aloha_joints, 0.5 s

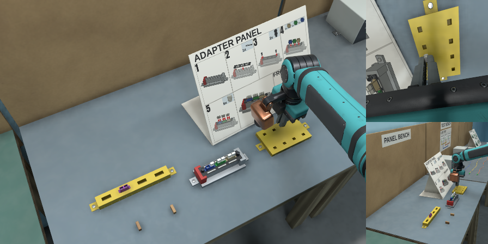R joints 12 0 112 0 68 -109, 623 -116 51, 0 0 -100, -99 -12 0, 5. Camera 124 390 965, 54 -20 -82, -34 -94 0
[0.202, -0.003, 1.947, -0.002, 1.192, -1.894, 0.04]

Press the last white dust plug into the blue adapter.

[0.005, -0.086, 1.956, -0.001, 1.267, -1.697, 0.00]
